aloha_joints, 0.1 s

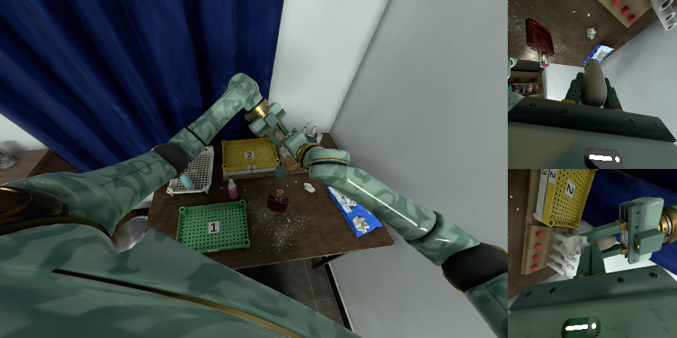R joints 60 16 -73 102 32 -61 -57, 534 96 253, 66 59 -47, -3 64 77, 2. L joints 54 21 -29 74 116 -111 -62, 554 104 235, -4 -72 -70, 81 -43 40, 32. Torso joints 358. Base. Head 24 53. Camera 127 29 636, 56 24 -79, 40 -92 0
[0.936, 0.358, -0.508, 1.292, 2.023, -1.942, -1.074, 0.30, 1.042, 0.277, -1.280, 1.775, 0.559, -1.057, -0.998, 0.02, 0.358, 0.000, 0.000, 0.000, 0.414, 0.918]

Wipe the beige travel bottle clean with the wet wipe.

[0.937, 0.353, -0.506, 1.290, 2.017, -1.947, -1.108, 0.26, 1.076, 0.225, -1.270, 1.759, 0.598, -1.113, -0.983, 0.02, 0.358, 0.000, 0.000, 0.000, 0.414, 0.918]
